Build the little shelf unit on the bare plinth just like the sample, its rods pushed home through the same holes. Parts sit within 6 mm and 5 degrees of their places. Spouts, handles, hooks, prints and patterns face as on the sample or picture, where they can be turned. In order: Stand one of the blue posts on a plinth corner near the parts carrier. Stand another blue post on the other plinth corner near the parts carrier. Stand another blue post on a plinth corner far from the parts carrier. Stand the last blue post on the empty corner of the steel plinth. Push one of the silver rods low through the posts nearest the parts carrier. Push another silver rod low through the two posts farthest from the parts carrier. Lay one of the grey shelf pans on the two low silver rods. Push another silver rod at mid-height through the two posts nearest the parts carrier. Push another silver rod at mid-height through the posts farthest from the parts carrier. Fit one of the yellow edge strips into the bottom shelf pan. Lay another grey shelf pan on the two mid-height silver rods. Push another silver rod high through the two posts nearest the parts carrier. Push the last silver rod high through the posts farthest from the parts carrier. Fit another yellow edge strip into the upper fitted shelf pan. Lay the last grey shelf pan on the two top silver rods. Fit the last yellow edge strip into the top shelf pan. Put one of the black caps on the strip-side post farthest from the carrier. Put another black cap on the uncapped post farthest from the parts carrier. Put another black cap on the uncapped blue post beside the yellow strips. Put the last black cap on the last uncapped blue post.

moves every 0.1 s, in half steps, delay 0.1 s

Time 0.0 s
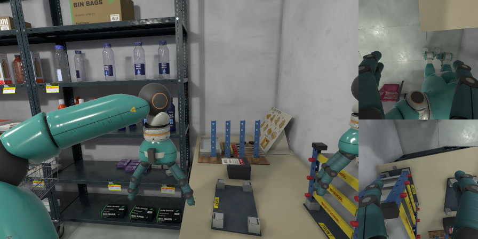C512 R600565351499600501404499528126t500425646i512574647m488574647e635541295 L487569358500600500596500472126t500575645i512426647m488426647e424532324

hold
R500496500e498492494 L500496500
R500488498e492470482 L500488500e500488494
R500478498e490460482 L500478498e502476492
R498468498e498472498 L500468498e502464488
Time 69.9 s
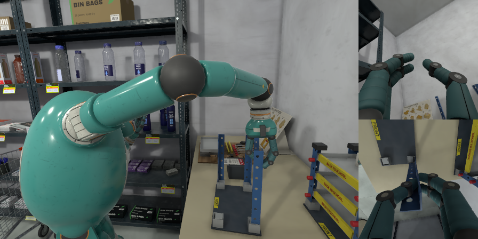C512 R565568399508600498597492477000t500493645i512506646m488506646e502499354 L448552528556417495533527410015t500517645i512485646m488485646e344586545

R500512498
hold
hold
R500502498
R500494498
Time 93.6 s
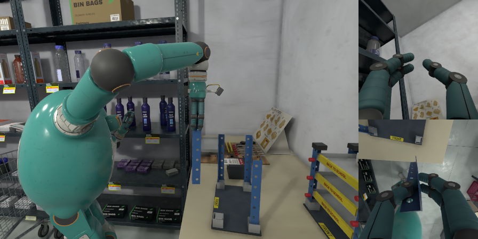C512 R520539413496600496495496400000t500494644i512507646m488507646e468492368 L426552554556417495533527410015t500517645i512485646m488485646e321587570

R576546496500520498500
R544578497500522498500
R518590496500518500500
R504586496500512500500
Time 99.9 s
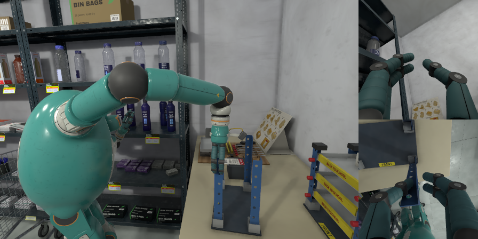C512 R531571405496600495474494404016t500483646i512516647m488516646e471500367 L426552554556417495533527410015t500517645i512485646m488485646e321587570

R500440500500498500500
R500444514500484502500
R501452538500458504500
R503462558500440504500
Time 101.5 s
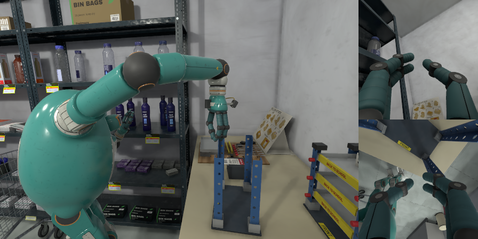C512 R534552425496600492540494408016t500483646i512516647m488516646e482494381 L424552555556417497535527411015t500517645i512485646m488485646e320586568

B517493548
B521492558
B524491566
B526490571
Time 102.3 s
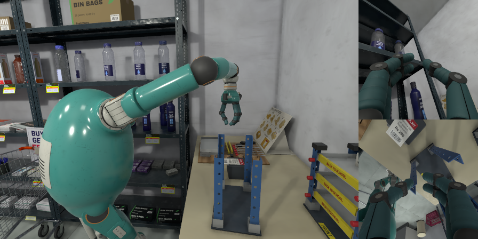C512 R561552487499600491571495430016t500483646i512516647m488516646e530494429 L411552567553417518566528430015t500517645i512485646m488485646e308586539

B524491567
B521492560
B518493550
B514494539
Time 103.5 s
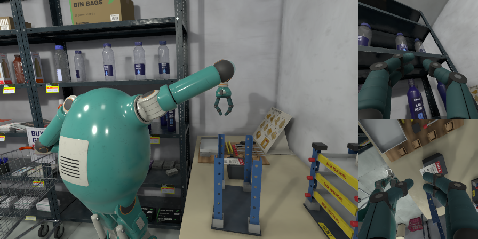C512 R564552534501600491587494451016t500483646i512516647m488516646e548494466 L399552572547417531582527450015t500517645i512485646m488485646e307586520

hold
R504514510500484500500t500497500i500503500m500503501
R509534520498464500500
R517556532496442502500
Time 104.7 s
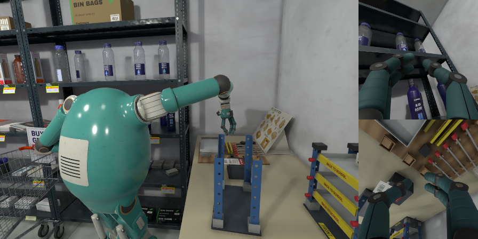C512 R578590550515599492569495572022t500480646i512519647m488519647e549514486 L399552572547417531582527450015t500517645i512485646m488485646e307586520

R537586533498410494500e499554524
R537582533500414494500e497556522
R533580529498422494500e497558522
R529558523500438494500
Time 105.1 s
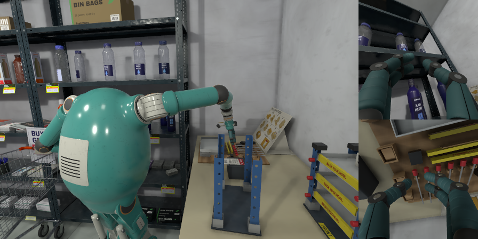C512 R585609558521598502512495599022t500480646i512519647m488519647e548526492 L399552572547417531582527450015t500517645i512485646m488485646e307586520

R518540516500456496500
R510518508500478498500
hold
hold
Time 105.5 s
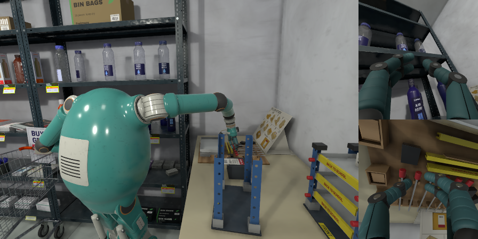C512 R589616561521597507485496599022t500480646i512519647m488519647e548531493 L399552572547417531582527450015t500517645i512485646m488485646e307586520

hold
R506504492486500500500
R510510488474500501500
R506516492478500501500
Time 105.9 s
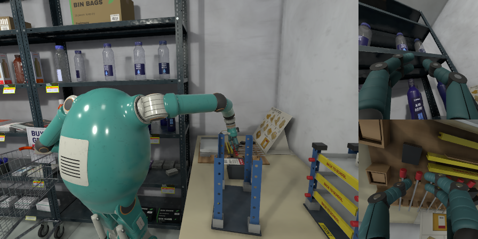C512 R590617560521598501485502599022t500480646i512519647m488519647e545534498 L399552572547417531582527450015t500517645i512485646m488485646e307586520

R506518494488502500500
R512514494494502500500
R516506496
R514498498
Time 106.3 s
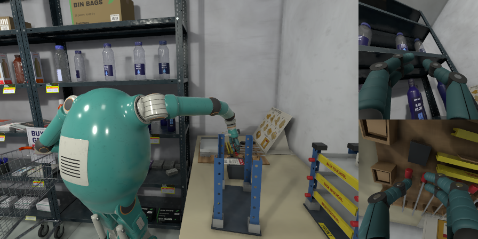C512 R592620558521597492486511598022t500480646i512519647m488519647e541539503 L399552572547417531582527450015t500517645i512485646m488485646e307586520

R512496500502500500500
R504498506510500498500
R496500512520500495500
R494508512522500495500
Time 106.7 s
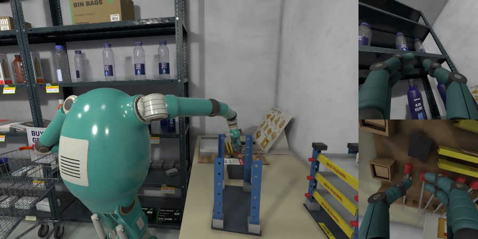C512 R593619559522598497486506599022t500480646i512519647m488519647e544537499 L399552572547417531582527450015t500517645i512485646m488485646e307586520

R498520510518500498500
R502526508
R504524504
hold
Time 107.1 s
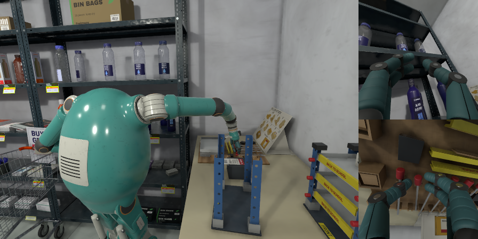C512 R593623562523597507486496599021t500480646i512519647m488519647e545539497 L399552572547417531582527450015t500517645i512485646m488485646e307586520

R502508498t500499500
hold
hold
Rm500503501
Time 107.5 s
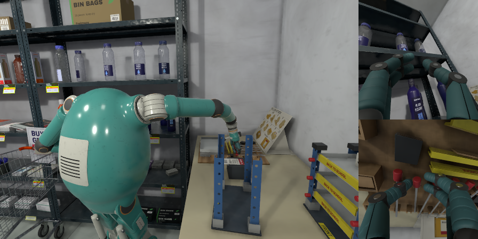C512 R593624562523597507486496599019t500482645i512519647m488517646e545539497 L398552572547417531582527450015t500517645i512485646m488485646e307586520

Rt500497501
Rm500504501
Rt500496501
Rm500505502
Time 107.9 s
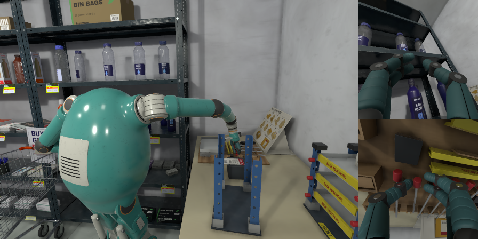C512 R593624562523597507486496599019t500481645i512519647m488517646e545539497 L398552572547417531582527450015t500517645i512485646m488485646e307586520

hold
R502506496t500495501m500506502
R502508494
Rm500507502
Rt500494502
Rm500507502
Rt500493502m500508502
R502508494
R500510492
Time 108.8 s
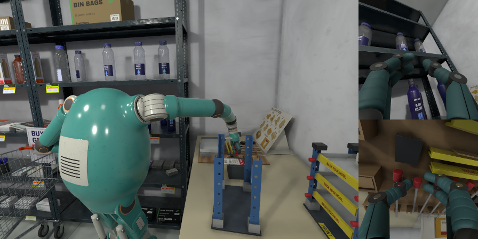C512 R593624562523597508486496599019t500482645i512519647m488517646e545539497 L398552572547417531582527450015t500517645i512485646m488485646e307586520

R500512492t500492502m500509502
R502512492
Rt500491502
Rt500490503m500509503
hold
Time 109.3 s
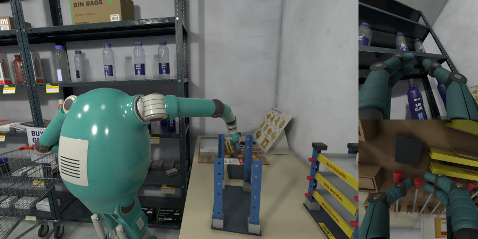C512 R593624561523597508486495599019t500482645i512519647m488518646e545539497 L398552572547417531582527450015t500517645i512485646m488485646e307586520

Rt500499502i500495500m500500502
Rt500502501m500497501
Rt500504501i500495500m500495500
Rt500504501i500495500m500493500
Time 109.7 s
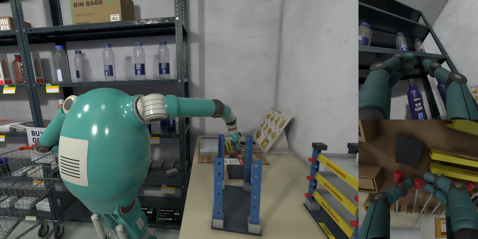C512 R593625561523597507486496599013t500485645i512515647m488516647e545539497 L398552572547417531582527450015t500517645i512485646m488485646e307587520

Rt500504499i500496499m500495498
Rt500513493i500489495m500487494
Rt500520488i500484492m500481490
Rt500516491i500488494m500483492
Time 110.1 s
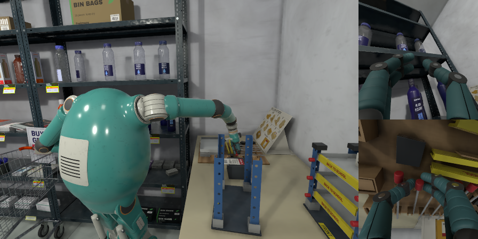C512 R593625561523597507486496599003t500491643i512509645m488514647e545540497 L399552572547417531582527450015t500517645i512485646m488485646e307586520

R502502496500500500500t500513494i500494498m500483493
Ri500496499m500482493
hold
Rt500509496i500497499m500487495
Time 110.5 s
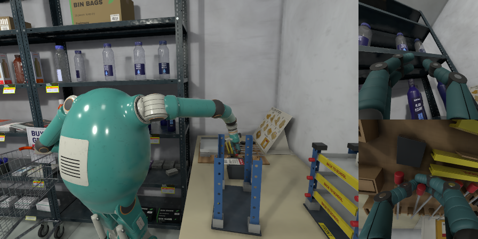C512 R593626561523597508486496599000t500493643i512502642m488514647e545539496 L398552572547417531582527450015t500517645i512485646m488485646e307586520

Rt500502499i500500499m500496499
Rt500499500i500501500m500501500
Rt500497500i500503500m500502500
Rt500496500i500504500m500503499
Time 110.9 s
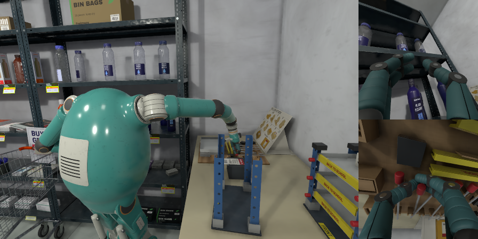C512 R593626561523597508486496599000t500493643i512503642m488516647e545539496 L398552572547417531582527450015t500517645i512485646m488485646e307586520

Rt500494500i500506500m500504499
Rt500490502i500512503m500504500
Rt500488503i500514504m500504500
Rt500487504i500515505
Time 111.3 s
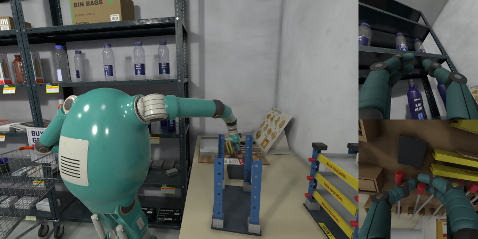C512 R593626561523597508486496599008t500489642i512511643m488518646e545539496 L399552572547417531582527450015t500517645i512485646m488485646e307586520

Rt500486504i500514504m500505501
Rt500484504i500513503
Rt500483504i500512502m500506501
Rt500482505
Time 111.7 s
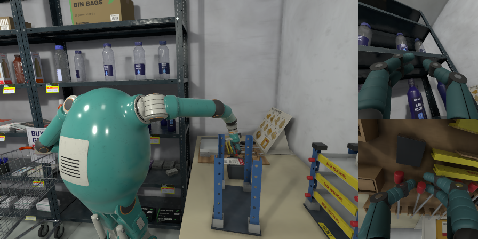C512 R593625561523597508486495599014t500487643i512518646m488518646e545539496 L398552572547417531582527450015t500517645i512485646m488485646e307586520

Rt500481505i500510502m500507502
Rt500480505m500508503
Rt500479505m500509503
R500502496t500478505
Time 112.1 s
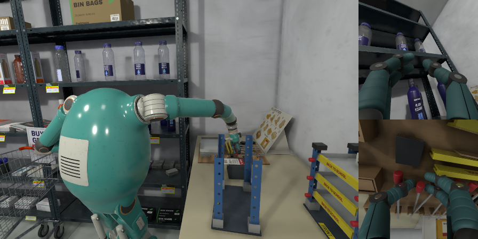C512 R593625561523597508487495599016t500485644i512519647m488517646e545539497 L398552572547417531582527450015t500517645i512485646m488485646e307586520

R498492494t500477504i500509501m500510502
R496480494t500476504m500511502e508474492
R494472494t500477504m500510502
R490470494t500480503m500502501
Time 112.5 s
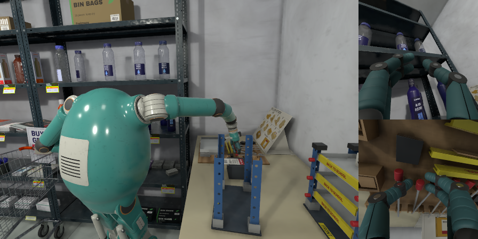C512 R593622561523597508487495599029t500477646i512521647m488525647e546535495 L399552572547417531582527450015t500517645i512485646m488485646e307586520

R488472494i500505501m500494500
R492474500t500506499i500501500m500492499
R494486502t500516498i500498500
Rt500517498i500493499
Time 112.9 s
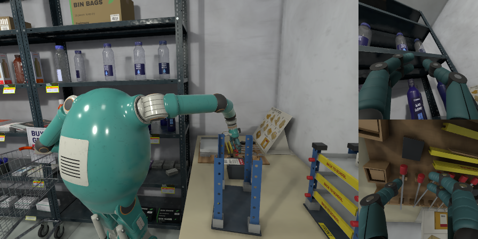C512 R592616560523597507486496599042t500465648i512527648m488521648e548531493 L399552572547417531582527450015t500517645i512485646m488485646e307586520

Rt500511498i500493499
Ri500494499
R502498500500498502500
R506496502500494510500
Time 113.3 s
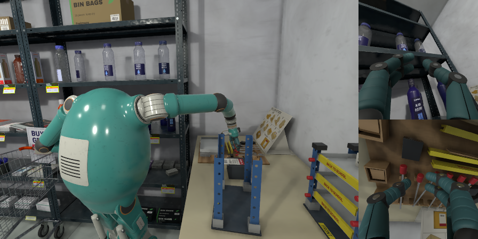C512 R591616560523597507486496599024t500479646i512521647m488520647e548531493 L399552572547417531582527450015t500517645i512485646m488485646e307586520

R510494504500488516500t500501500
R512494504500486518500
R510494504502488518500
R504496502
